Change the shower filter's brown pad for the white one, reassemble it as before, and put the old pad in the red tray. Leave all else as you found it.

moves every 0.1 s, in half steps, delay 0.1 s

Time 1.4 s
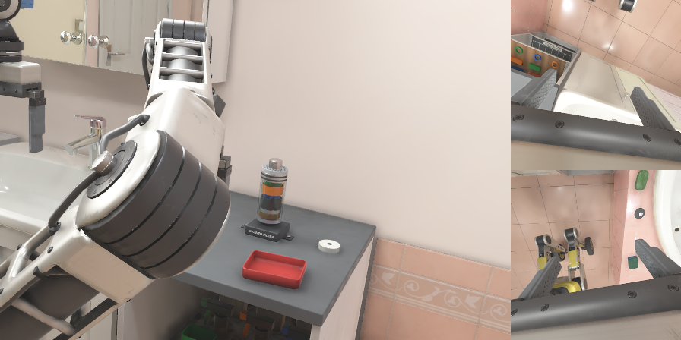C515 R480562407500600500597500478110e486531340 L406554448500600500402500522110e347525416

hold
R500496500 L500496500
R500486500e500486500 L500486500e500486500
R500474500e500472500 L500474500e500472500
R500462500e500462500 L500462500e500460500
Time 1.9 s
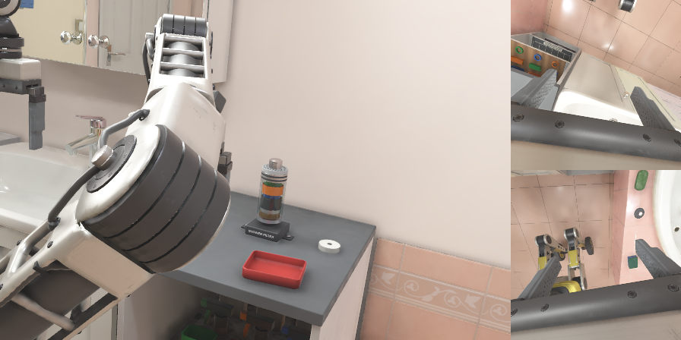C515 R480560407500600500598500478110e486530340 L406552448500600500402500522110e347524416

R500452500e499456501 L500452500e503460500
R500448500e497454503 L500448500e506458500
R500450500e499456501 L500452500e504458498
R500456500e500456500 L500456500e503458500
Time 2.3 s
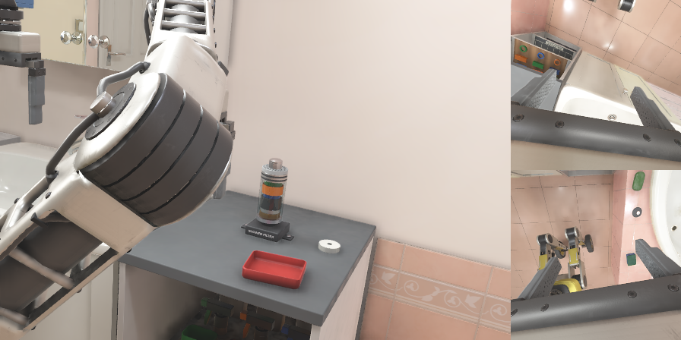C515 R480550407500600500597500478110e485521340 L406542448500600500402500522110e348516416

R500458500e500456500 L500458500e500458500
R500460500e500458500 L500458500e500458500
R500462500e501460499 L500462500e497458500
R500460500e500458500 L500458500e500458500
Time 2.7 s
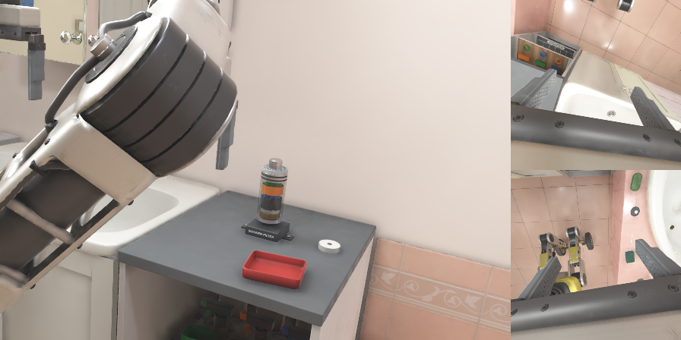C515 R480541407500600500597500478110e485512340 L406533448500600500402500522110e348507416

R500458500e500458500 L500458500e500458500
R500458500e500458500 L500458500e500458500
R500460500e501460499 L500460500e499458501
R500460500e500458500 L500460500e499458501
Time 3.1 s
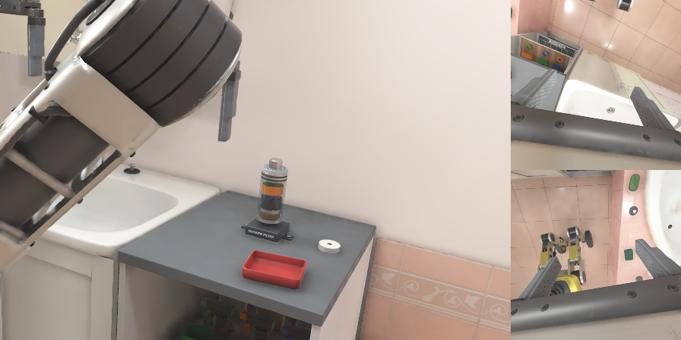C515 R480532407500600500597500478110e485503340 L406524448500600500402500522110e348498416

R500462500e501460499 L500462500e499458501
R500468500e504462498 L500468500e494458500
R500480500e504474498 L500480500e493468502
hold
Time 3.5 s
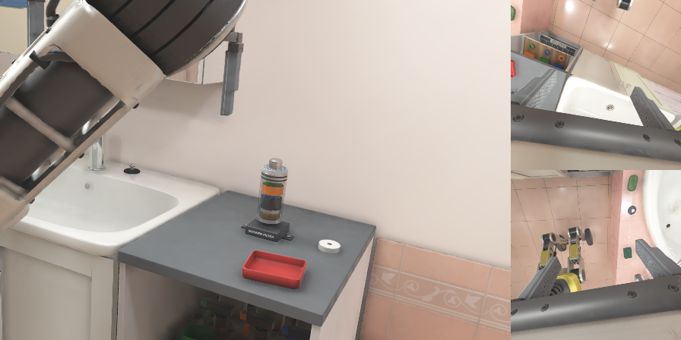C515 R480525407500600500598500478110e486495340 L406517448500600500402500522110e347489416

hold
hold
hold
L500500500
B501500499
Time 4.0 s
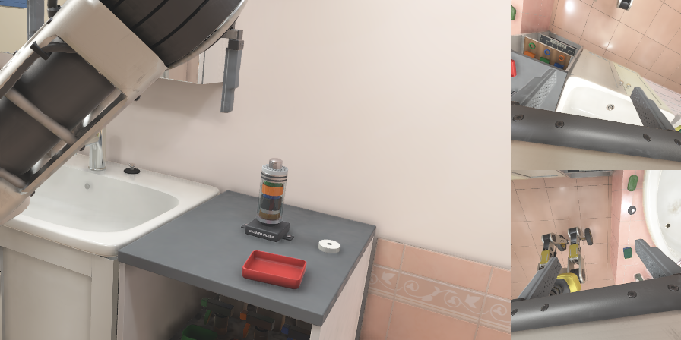C515 R480524407500600500597500478110e486493340 L406516448500600500402500522110e347487416

B503500493
B507500483
B512500472
R503500500 B517499463
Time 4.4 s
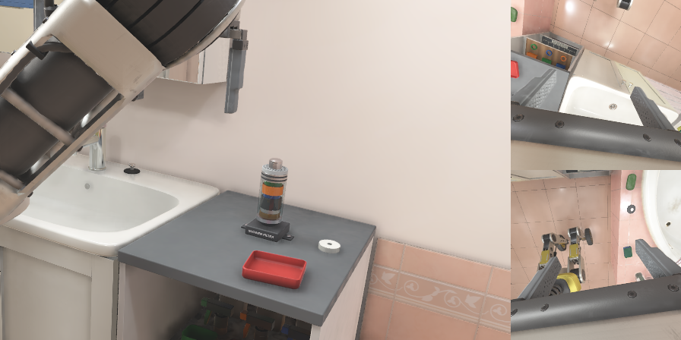C515 R482524406500600500597500475110e486493338 L410516448500600500403500525110e349487418

L501500501 B522499454
L503500500 B526499446
B528499438
R500500500 B531498432
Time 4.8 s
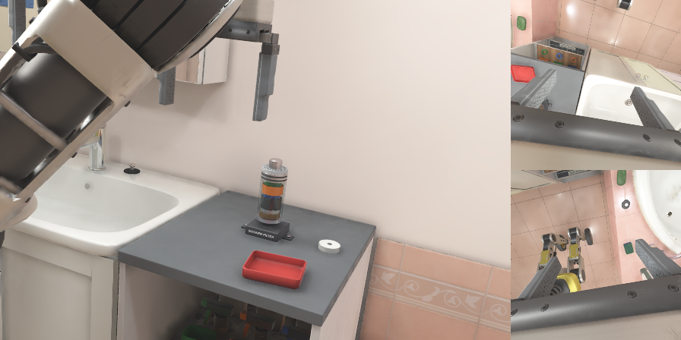C515 R491524399500600500592500461110e486494333 L426517452500600500408500539110e360487429

R500500497 B533498427
L503500500 B535497423
B537497420
R501500499 B538497418
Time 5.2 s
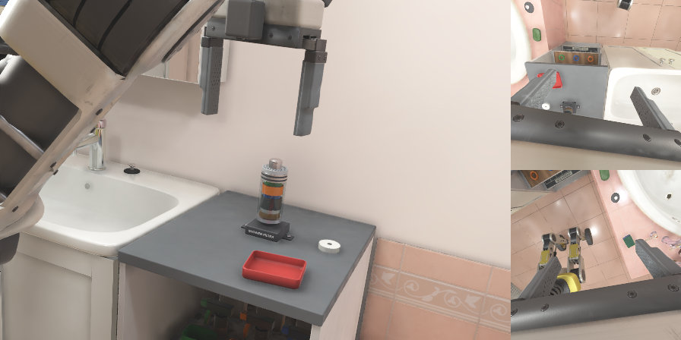C515 R504524387500600500581500442110e484494323 L452517453500600500418500558110e382488444

B538497417
B537497418
B536497421
B534498425
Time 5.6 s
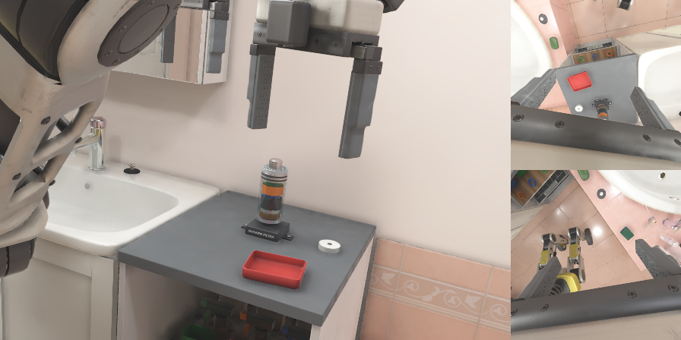C515 R514524370500600500565500424110e480494313 L480517447500600500435500576110e410488456

B532498429
B530498435
B527498442
B523499449
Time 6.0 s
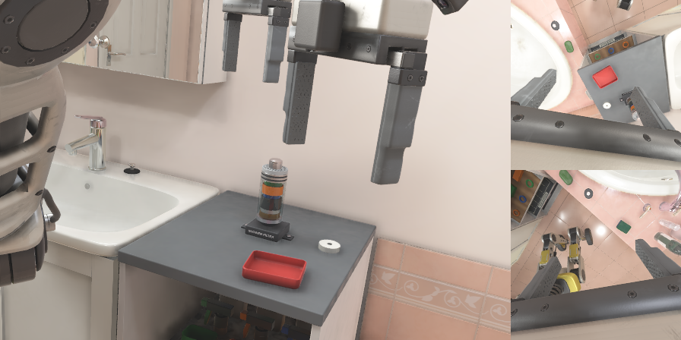C515 R520524355500600500548500412110e474494306 L502517436500600500452500588110e436488460

R499500501 B519500458
L497498500 B514500467
B510500477
R500500500 L499500501 B506500487
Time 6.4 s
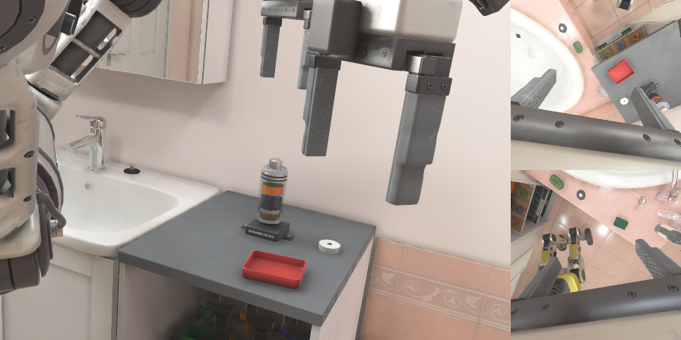C515 R521524346500600500537500407110e470494302 L513517429500600500462500593110e452488459

R500498503 L499500501
R500498503
hold
hold
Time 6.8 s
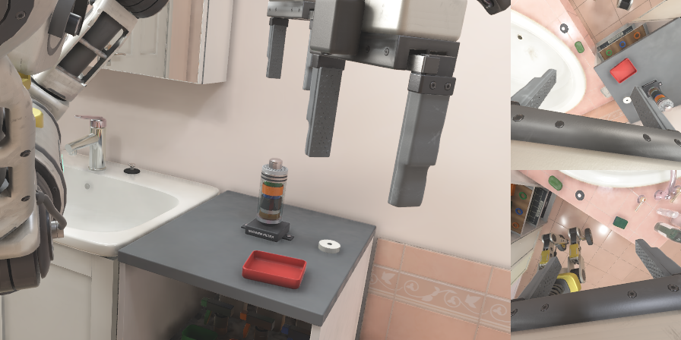C515 R522524345500600500536500407110e469493302 L514517428500600500464500593110e455487459

L500500500
hold
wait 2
L501506514500506500500
L502512534500514500492
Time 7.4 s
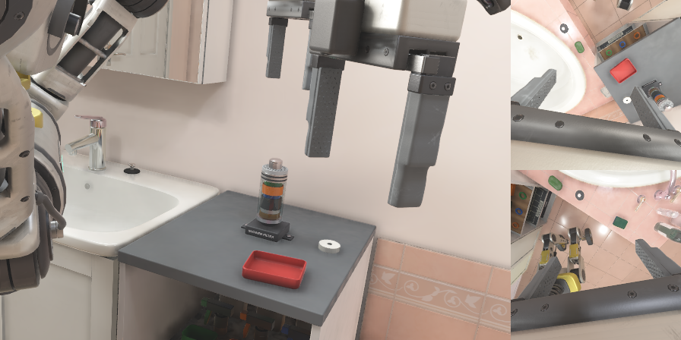C515 R522524345500600500536500407110e469493302 L514516428500600500464500593110e455487460

L504520558500524500500
L505528578500530500488
L506532589500536500500e489510568
L506532592500538500495e488514564
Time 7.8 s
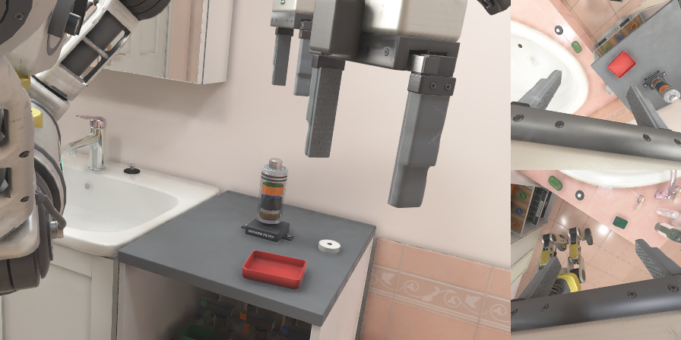C515 R522524345500600500536500407110e469494302 L515521439500600500479500598096e453488470

L506532592500538500500e490518561
L506534592500536500494e492522560
L507534593500536500500e493524558
L507532593500538500494e493526553
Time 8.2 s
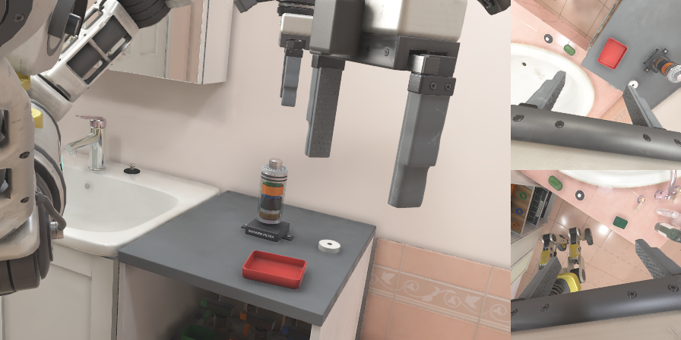C515 R522524345500600500536500407110e469494302 L516528459500600500506500600085e451492483

L506534592501538501500
L506534592503538500495
L506532592501538499500
L506532592500538500494
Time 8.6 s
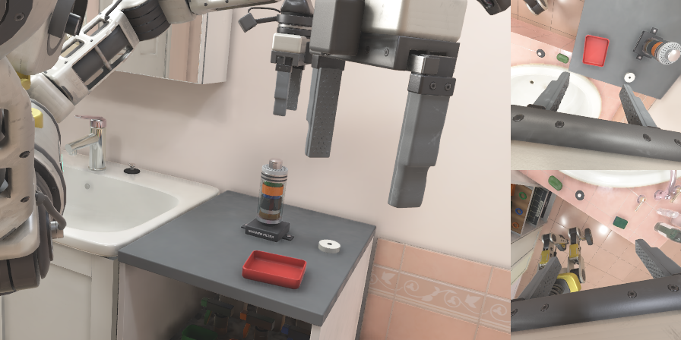C515 R522524345500600500536500407110e469494302 L518535478500600500533500594074e450498494

L506534592500538500500e496528531
L506534589500538500495e497526527
L506536586501538499500e501528525
L506538586501538499495e504530522
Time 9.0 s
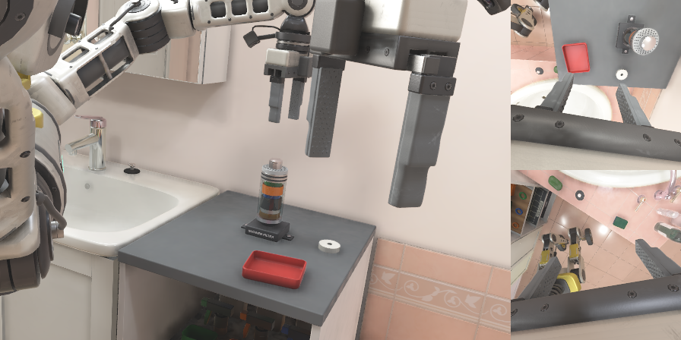C515 R522524345500600500536500407110e469493302 L519542498500600499558500581063e449505502

L505540583500538500500
L505542578501538501496
L505546569501536501500
L504548558501534499500
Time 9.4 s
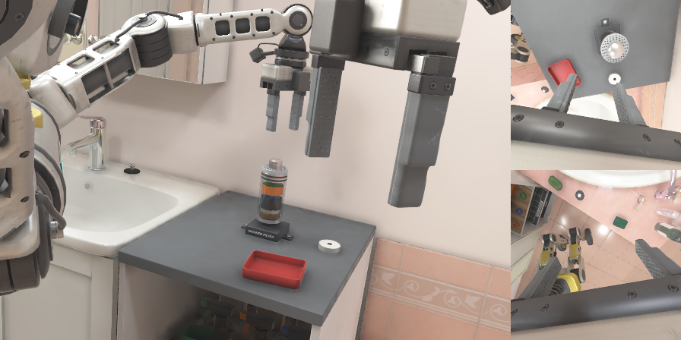C515 R522524345500600500536500407110e469494302 L520551515500600500578501562054e451512506

L503542538501528499500
L502532518501520499500
L500518506
L500506500500502500500
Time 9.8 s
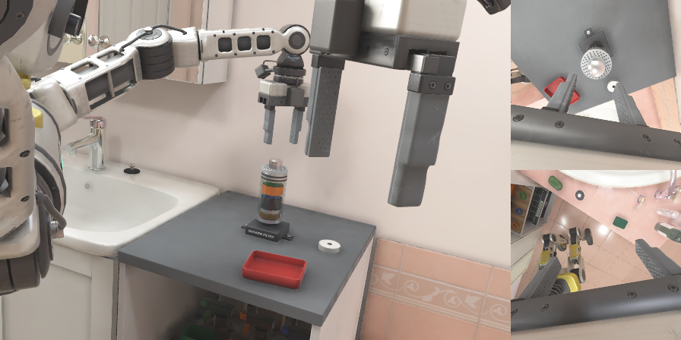C515 R522524345500600500536500407110e469494302 L521559524500600500589500545054e451517508

L500500500
hold
L500500500500502500500
L500504500500506500500
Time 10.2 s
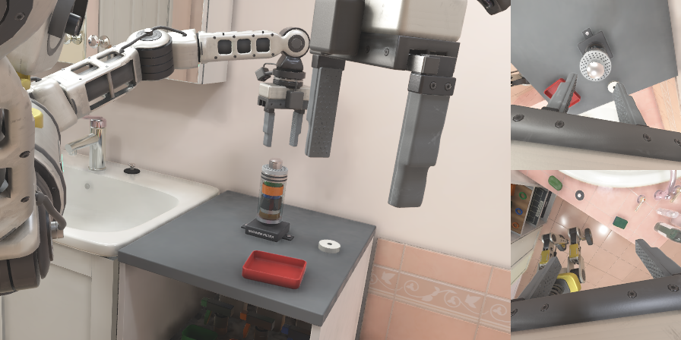C515 R522524345500600500536500407110e469494302 L521560524500600500590500544054e451518509

L499510501500510500497
L497518503500518500500
L496524504500528500496e492504509
L495528506500532500500e489504509
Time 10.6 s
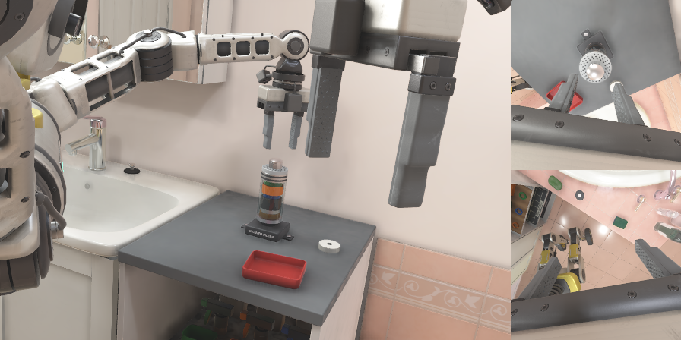C515 R522524345500600500536500407110e469494302 L520562525500600500593500537051e451519510

L495528506500534500500
L496530502500534500500
L499530501500530500497
L499522501500522500500
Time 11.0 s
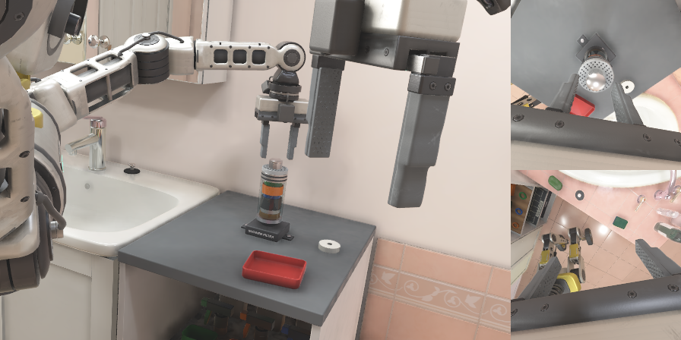C515 R522524345500600500536500407110e469494302 L519568525500600500599500513049e449521512

L500516500500516500500
hold
hold
hold
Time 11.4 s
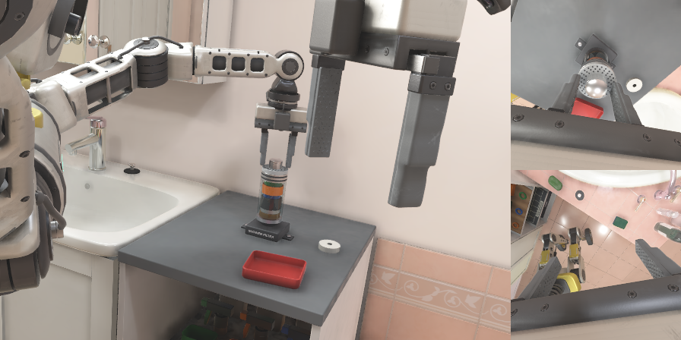C515 R522524345500600500536500407110e469494302 L519572526500600500600500501046e448522513

L500500500500500500460
L500500500500500500460
L500500500500500500460
hold
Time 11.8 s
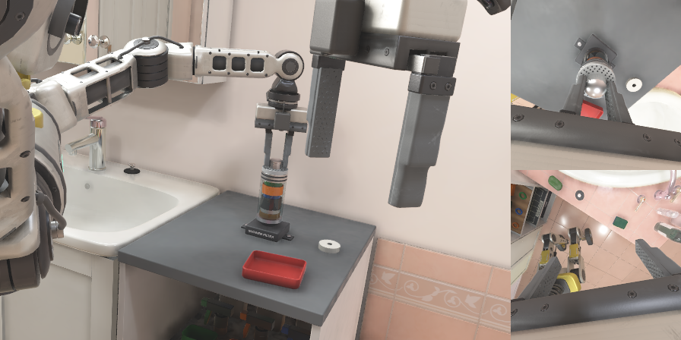C515 R522524345500600500536500407110e469493302 L519572526500600500600500501029e448522513

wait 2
L500500500500478500500
L500500500500454500500
L500500500500426500500e500492497
L500500500500406500500
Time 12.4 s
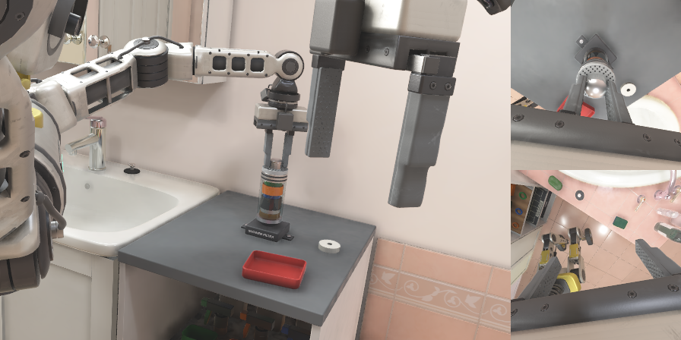C515 R522524345500600500536500407110e469493302 L519572526500600500597500523029e448522513

L500500500500396500500
L500500500500394500500e500492494
L500500500500394500500
L500500500500396500500
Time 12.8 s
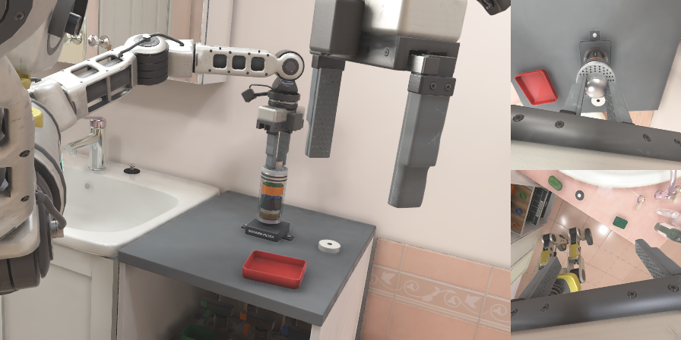C515 R522524345500600500536500407110e469493302 L519572526500600500556500583029e449521512

L500500500500396500500e498490496
L499500499500394500500
L499500499500394500500
L500500500500394500500
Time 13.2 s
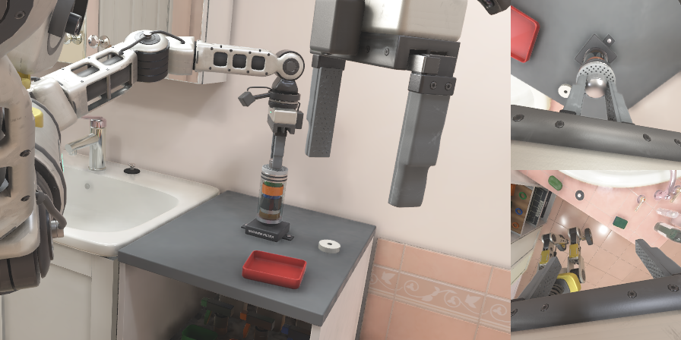C515 R522524345500600500536500407110e469493302 L519572526500600500482500598029e449519511

L500500500500394500500
L500500500500394500500
L499500499500396500500e497508506
L499500499500396500500
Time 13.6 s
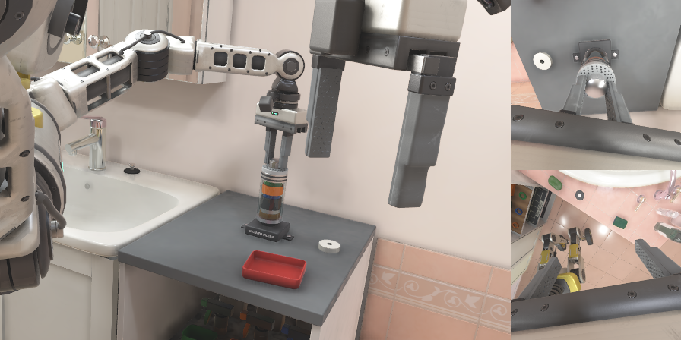C515 R522524345500600500536500407110e469493302 L519572526500600500419500558029e449519511

L499500499500394500500
L500500500500394500500
L500500500500394500500
L500500500500394500500
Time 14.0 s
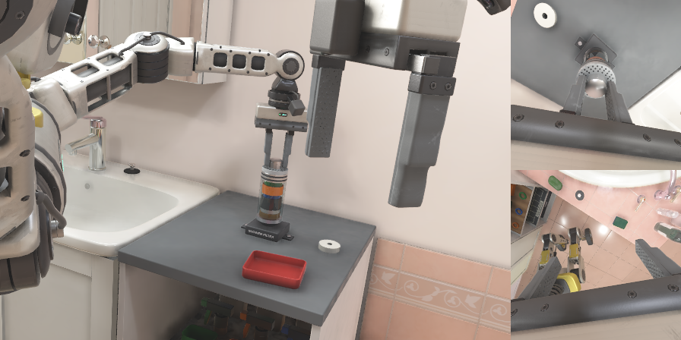C515 R522524345500600500536500407110e469493302 L519572526500600500401500486029e449520511

L500500500500394500500
L499500499500394500500
L500500500500394500500
L500500500500398500500
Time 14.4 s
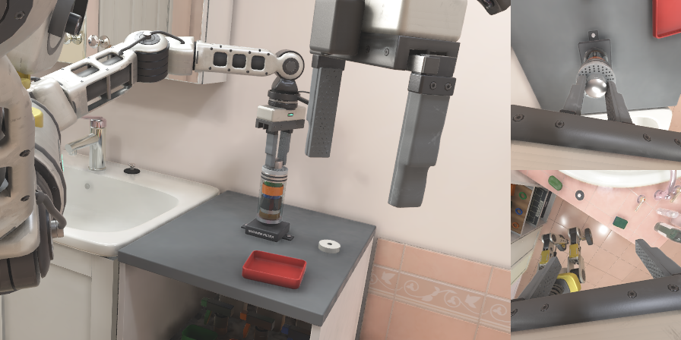C515 R522524345500600500536500407110e469493302 L519572526500600500439500421029e449519511

L500500500500416500500
L500500500500440500500
L500500500500466500500
hold
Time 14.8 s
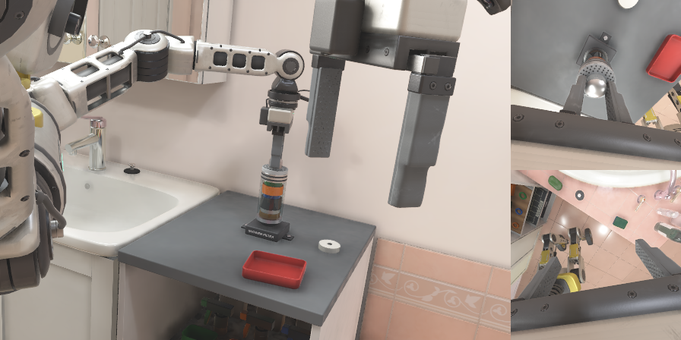C515 R522524345500600500536500407110e469493302 L519572526500600500489500401029e449519511

hold
hold
L500500500500500500512
hold
hold
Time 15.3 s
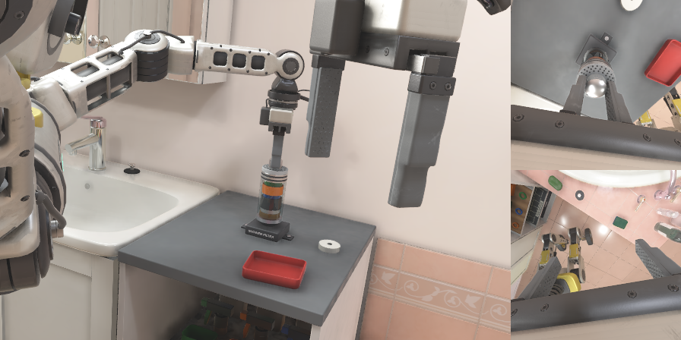C515 R522524345500600500536500407110e469493302 L519572526500600500492500400030e449519511

hold
L500500500500514500500
L500500500500536500500
L499500501500564500500
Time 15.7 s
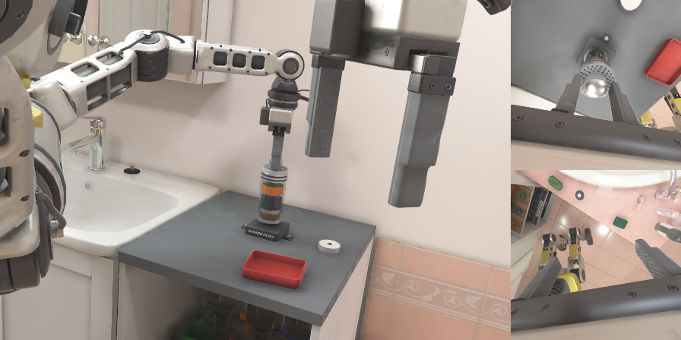C515 R522524345500600500536500407110e469493302 L519572525500600500488500401041e449519511

L500500500500590500500
L499502499500608500500e500506503
L500500500500614500500
L500498500500614500500
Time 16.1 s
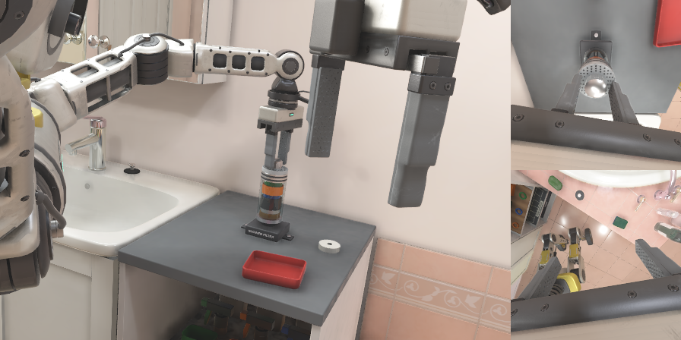C515 R522524345500600500536500407110e469494302 L519572525500600500434500425041e448521512

L500500500500614500500
L500502500500614500500e500504503
L500500500500614500500
L500498500500614500500
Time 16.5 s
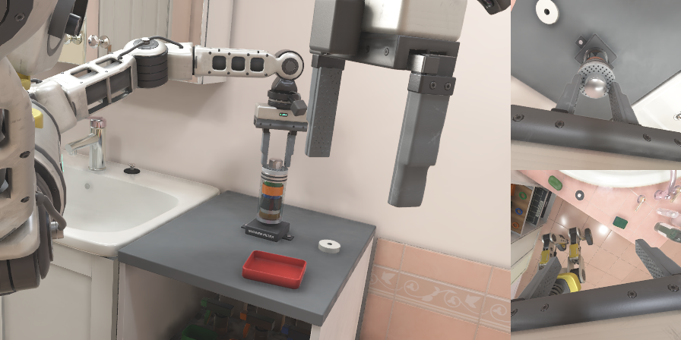C515 R522524345500600500536500407110e469493302 L519572526500600500400500499041e448522513

L500500500500616500500e501506501
L500502500500616500500
L500500500500614500500
L500500500500614500500e501504501
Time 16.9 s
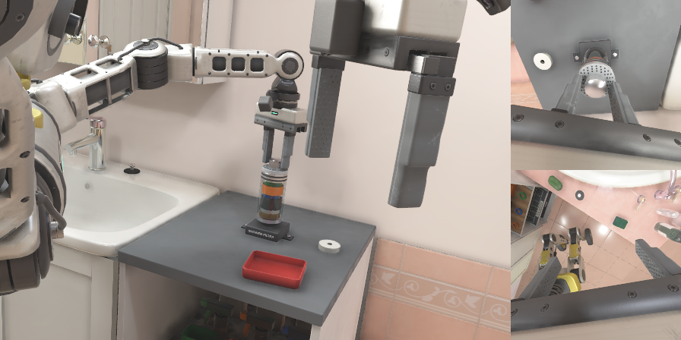C515 R522524345500600500536500407110e469494302 L519572525500600500432500574041e448524513

L499500501500614500500
L500500500500614500500
L500500500500614500500e501504501
L500500500500614500500
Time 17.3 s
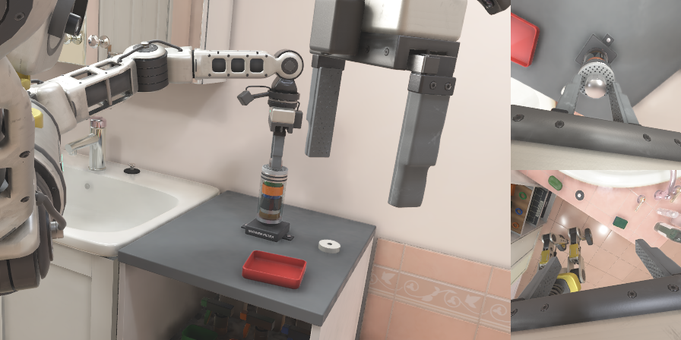C515 R522524345500600500536500407110e469494302 L519572526500600500509500600041e448525514

L500500500500614500500
L500502500500616500500e500504500
L500500500501616499500
L501498499501614499500
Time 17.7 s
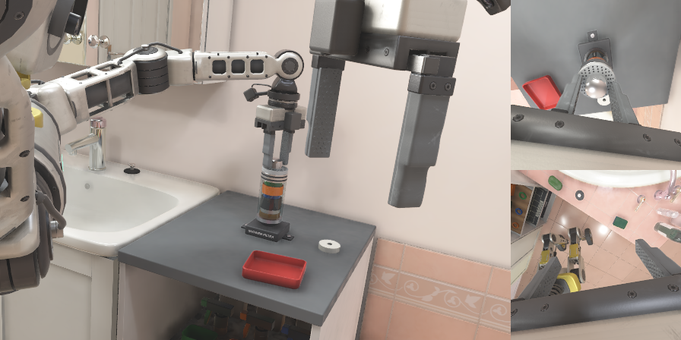C515 R522524345500600500536500407110e469494302 L519572526500600500580500560041e449526514

L500500500500614500500
L500502500500614500500e504502501
L500500500500614500500
L500498500500614500500
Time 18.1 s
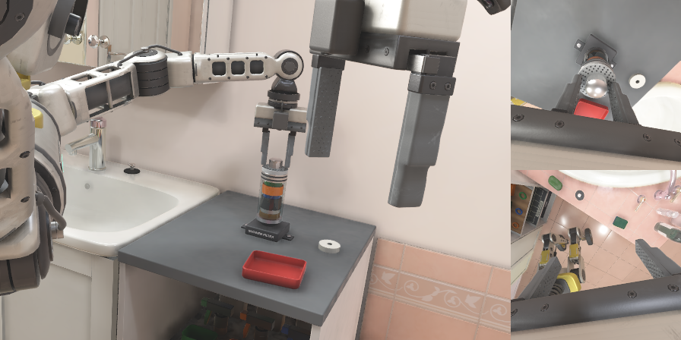C515 R522524345500600500536500407110e469494302 L519572526500600500598500481041e449527514

L500500500500614500500e500502500
L500502500500602500500
L500500500500580500500
L500500500500552500500
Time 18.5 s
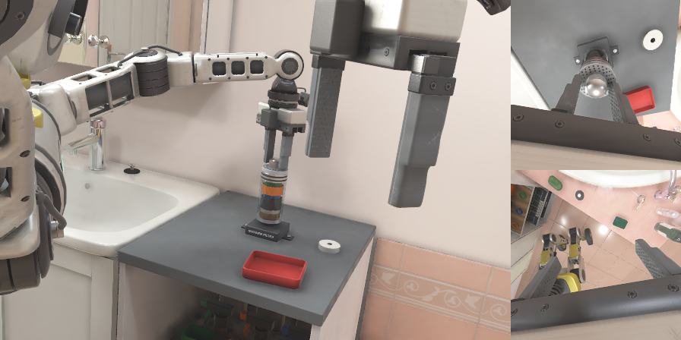C515 R522524345500600500536500407110e469493302 L519572525500600500555500416041e449528514

L500500500500524500500
L500500500
hold
L500500500500500500460
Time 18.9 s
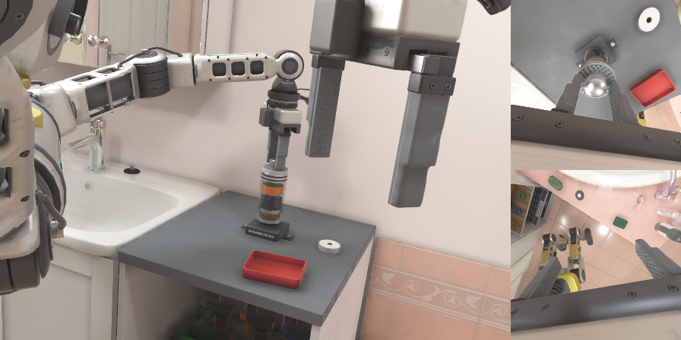C515 R522524345500600500536500407110e469493302 L519572526500600500533500406041e449528514

hold
hold
hold
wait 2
L500500500500476500500
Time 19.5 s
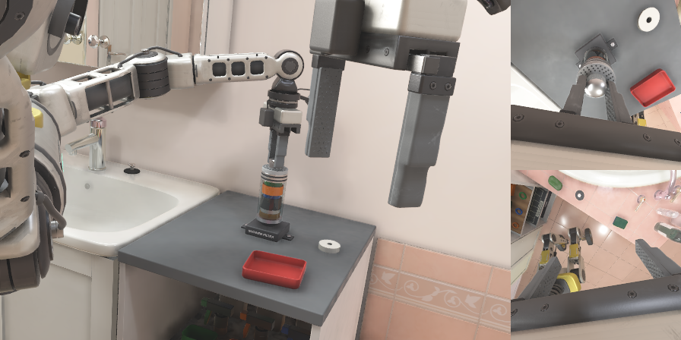C515 R522524345500600500536500407110e469493302 L519572525500600500533500406028e449528514

L500500500500448500500
L500500500500420500500e499492499
L500500500500400500500
L500500500500388500500
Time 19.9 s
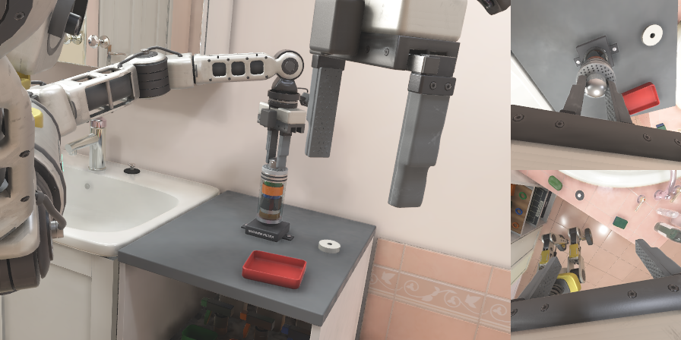C515 R522524345500600500536500407110e469493302 L519572525500600500563500422028e449528514

L500500500500386500500e499494499
L499500501500386500500
L499500501500386500500
L499500501500386500500
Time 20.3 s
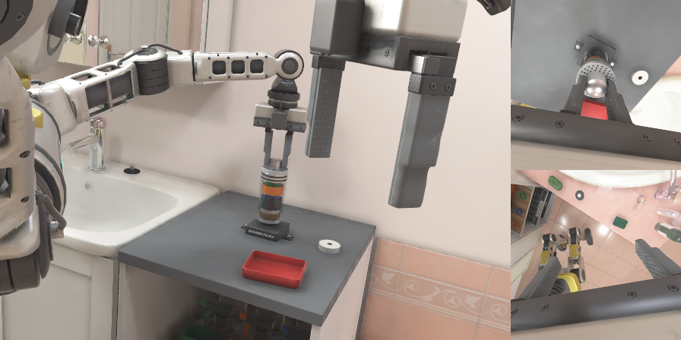C515 R522524345500600500536500407110e469494302 L519572525500600500600500493028e449527514

L499500501500386500500e499492499
L499500501500386500500
L499500501500384500500
L499500501500384500500e501492499
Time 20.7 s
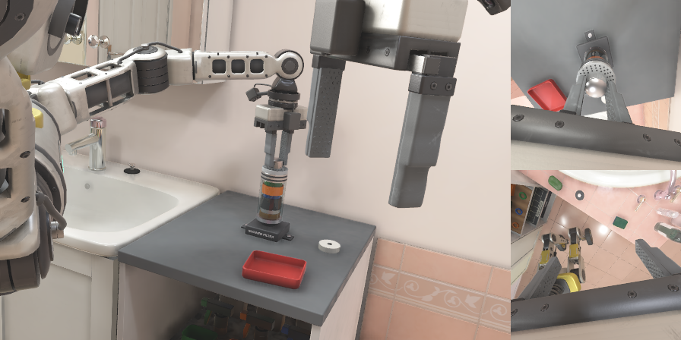C515 R522524345500600500536500407110e469494302 L519572525500600500573500569028e449526514

L497500500500386500500
L497500500499386501500
L497500500499386501500e501492496
L497500500499386501500
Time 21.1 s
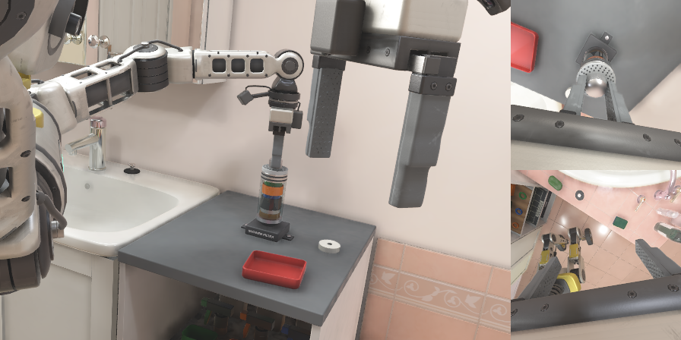C515 R522524345500600500536500407110e469493302 L520572526500600500498500600028e448525514

L497500500499386501500
L497500500500386500500
L499500499500386500500e497490497
L499500499500384500500
